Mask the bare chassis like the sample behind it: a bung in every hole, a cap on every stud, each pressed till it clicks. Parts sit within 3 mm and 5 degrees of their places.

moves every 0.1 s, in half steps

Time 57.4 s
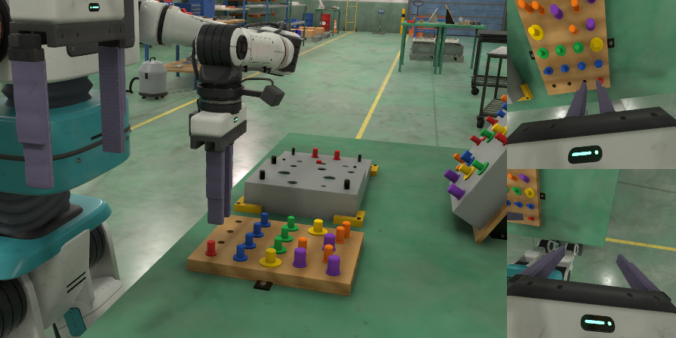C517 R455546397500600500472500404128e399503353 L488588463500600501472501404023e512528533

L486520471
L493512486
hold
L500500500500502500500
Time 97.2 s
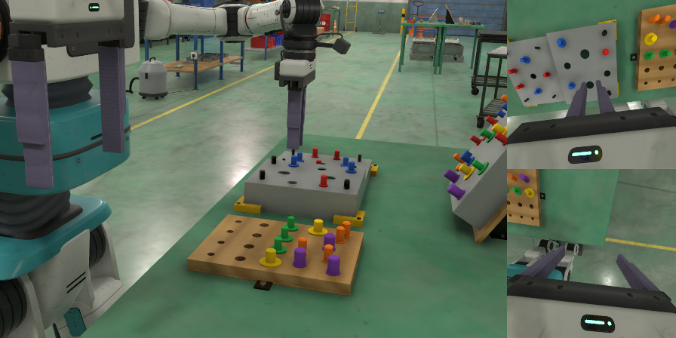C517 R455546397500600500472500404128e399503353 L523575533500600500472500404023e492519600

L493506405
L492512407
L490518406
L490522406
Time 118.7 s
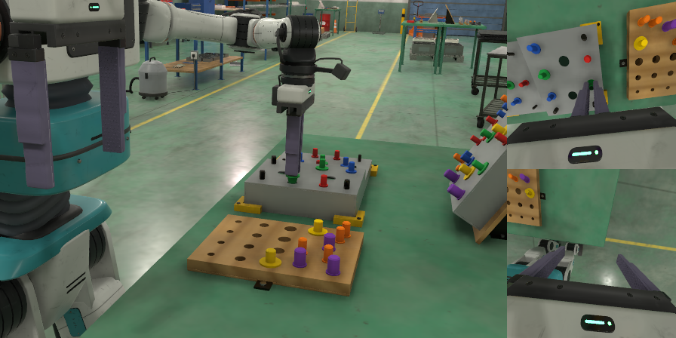C517 R455546397500600500472500404128e399503353 L522586523500600500472500404011e497523593

L500524500
L500528500
L500530500
hold
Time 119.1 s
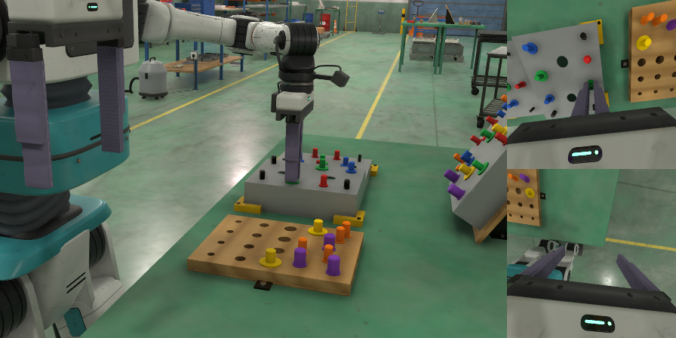C517 R455546397500600500472500404128e399503353 L522589523500600500472500404011e497524593

hold
hold
L498510500
L498502500500500500512
L498500500
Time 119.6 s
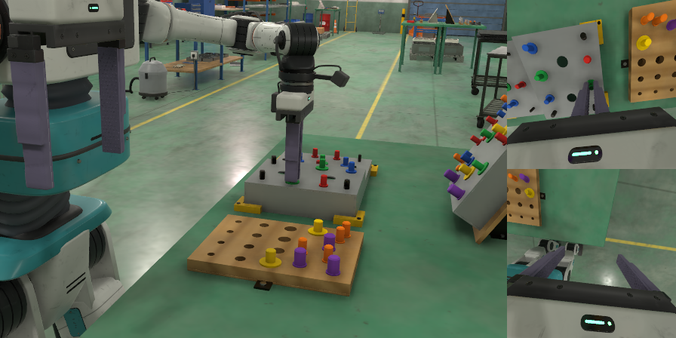C517 R455546397500600500472500404128e399504353 L522589523500600500472500404011e497524593

hold
hold
L500498500
L502484500
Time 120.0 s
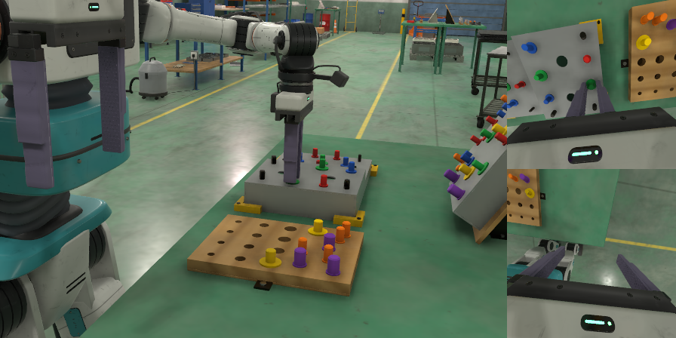C517 R455546397500600500472500404128e399503353 L522589523500600500472500404023e497524594

L503466496
L503450484
L506444469500500500503
L511460445
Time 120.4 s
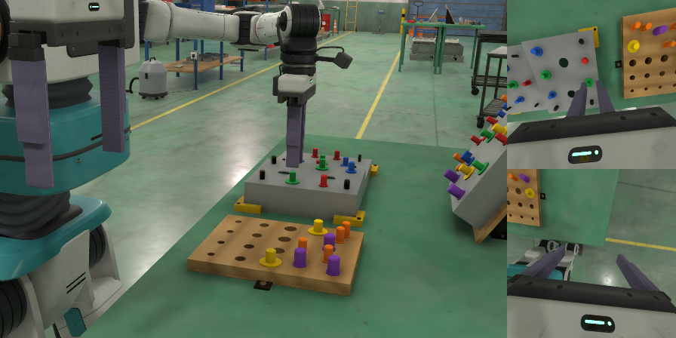C517 R455546397500600500472500404128e399503353 L523579519501600500472500404023e500521590

L516482422
L520502412
L519518414
L517530416e528504424
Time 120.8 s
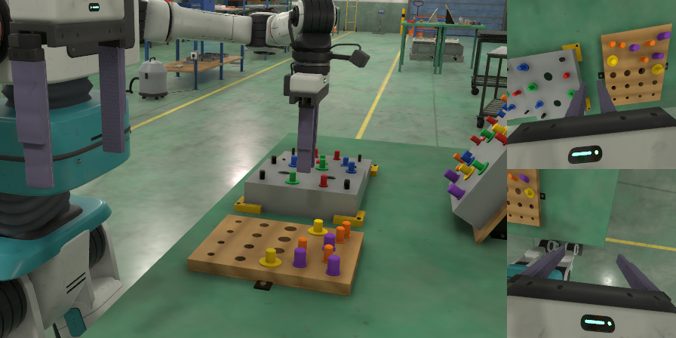C517 R455546397500600500472500404128e399503353 L527578501500600501472500404026e509522573

L516536420e521510427
L516540430
L513544444
L508538463498500500500
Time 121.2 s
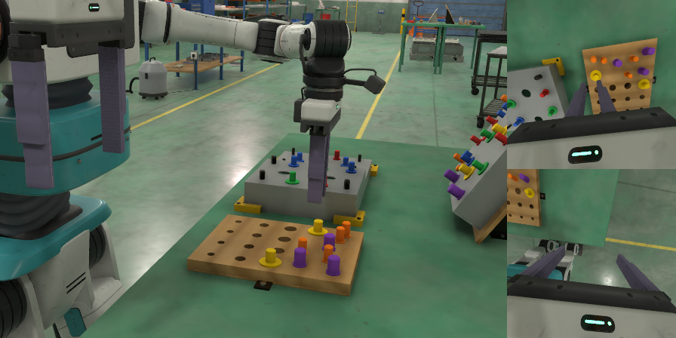C517 R455546397500600500472500404128e399503353 L530587485500600501472501404026e513525558

L504528480
L502516492
hold
hold
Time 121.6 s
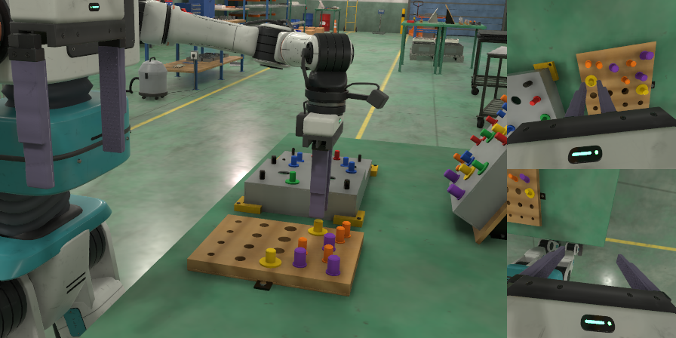C517 R455546397500600500472500404128e399503353 L530590483500600500472500404026e513527556

hold
L502520500
L502538500
L500536500
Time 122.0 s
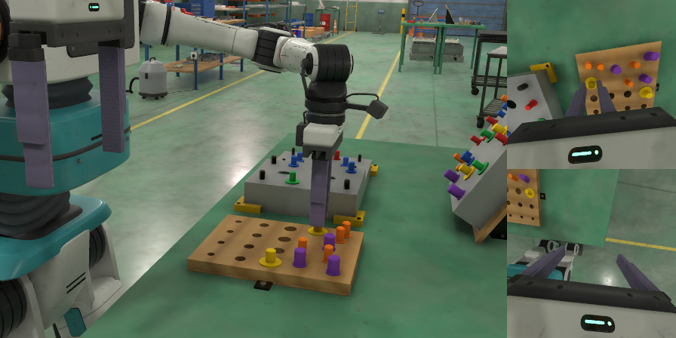C517 R455546397500600500472500404128e399503353 L531596483500600500472500404026e512529556

L500522500500500500474
L500512500
hold
hold
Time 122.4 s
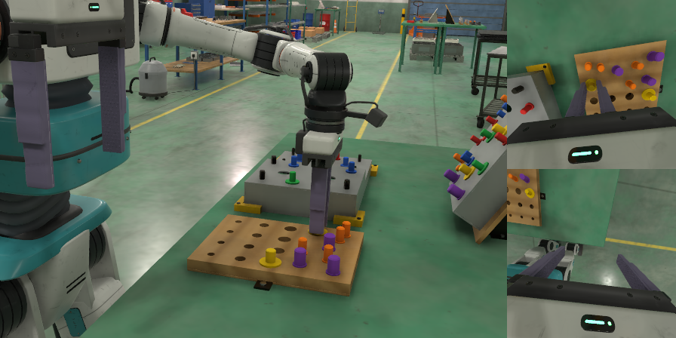C517 R455546397500600500472500404128e399503353 L531598483500600500472500404015e512530556

hold
hold
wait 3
L500482500
L501462504
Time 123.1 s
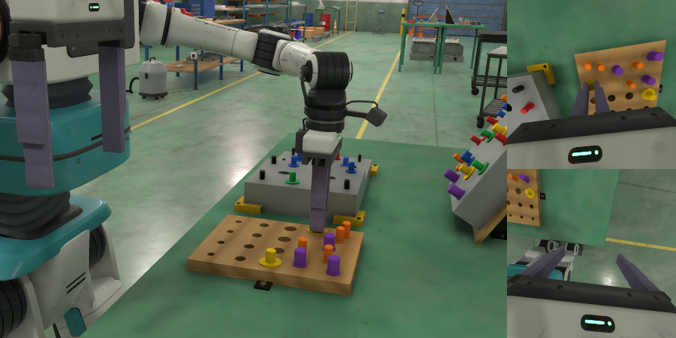C517 R455546397500600500472500404128e399503353 L531596483500600500472500404013e512529556

L505446526
L510440551
L518442573
L519450586
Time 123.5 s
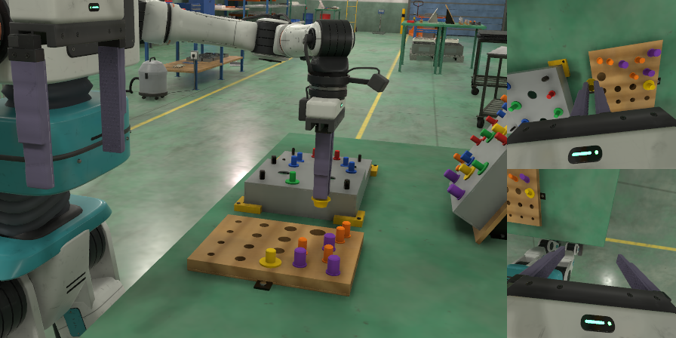C517 R455546397500600500472500404128e399503353 L533584493500600500472500404013e511524565

L522458594
L523464598
L523472600
L523484598
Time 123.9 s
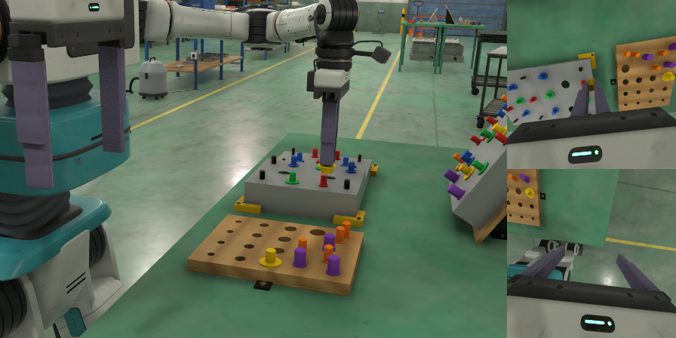C517 R455546397500600500472500404128e399503353 L538576515500600499472499404013e505520582

L521500590
L517514577
L512524549
L505528524
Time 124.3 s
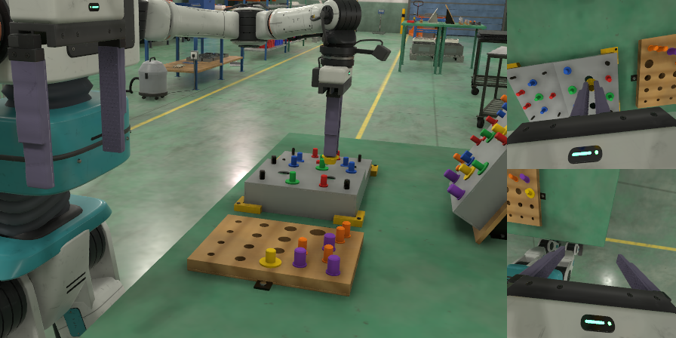C517 R455546397500600500472500404128e399503353 L541578531500600499472499404013e499520592

L502520509
hold
hold
hold
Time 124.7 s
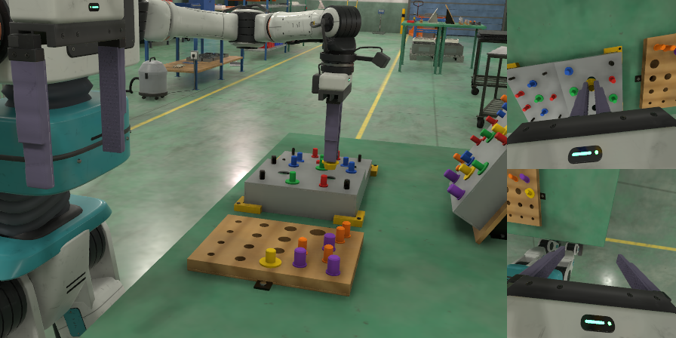C517 R455546397500600500472500404128e399503353 L542581532500600500472500404014e498521593

L500512500
L500524500
L500526500
L500522498
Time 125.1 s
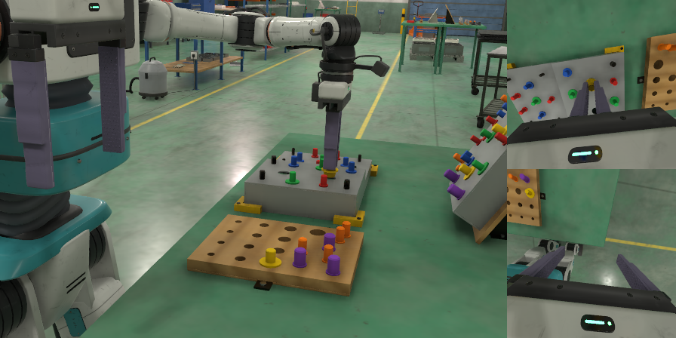C517 R455546397500600500472500404128e399503353 L542585532500600500472500404014e498522593

L500524498
L500526500
L500528500
L500532500
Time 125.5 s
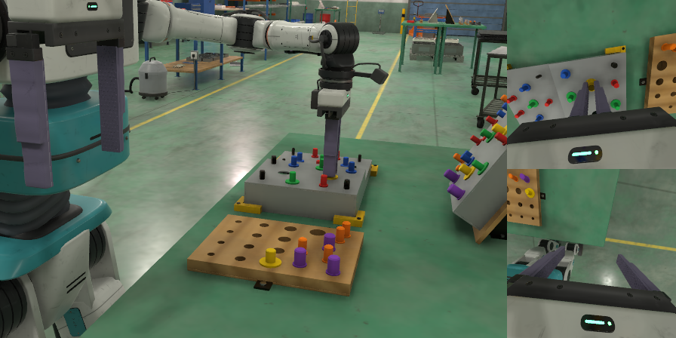C517 R455546397500600500472500404128e399503353 L542588532501600500472500404014e498523593

L500534500
L500528500
L498512500
L498496500
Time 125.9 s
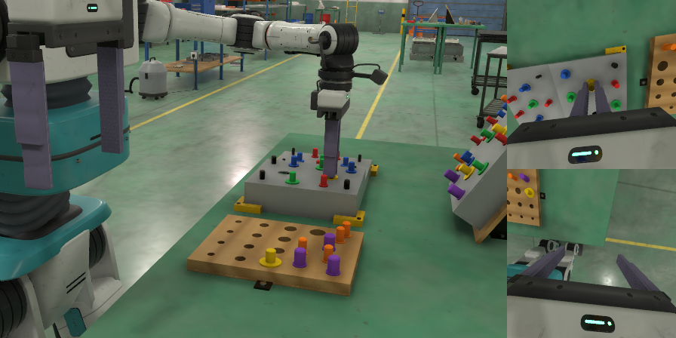C517 R455547397500600500472500404128e399503353 L542589532501600500472500404014e498524593

L498494500
L500492500
hold
hold
L500492500500500500512
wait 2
